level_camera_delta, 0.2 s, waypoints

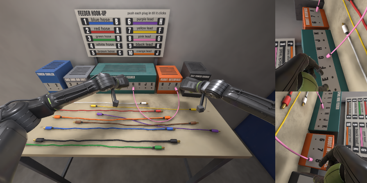R 304 388 521, 37 64 67, -85 -5 52, 13, tips 15 27 124, 16 66 125, 6 43 74, -10 40 66, -21 39 59. L -112 385 534, -35 69 64, -87 1 -49, 13, tips 15 -27 124, 15 -67 125, 6 -43 74, -10 -40 66, -21 -39 59. Base. Camera 515, 0 62 79, 100 0 0

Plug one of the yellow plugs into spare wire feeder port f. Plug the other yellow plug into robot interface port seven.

R510504485502526502501t500500500i500500500m500500500r500501500l500500500 L464506489500476499499t500500500i499500499m500500500r500500500l500500500 B500500500
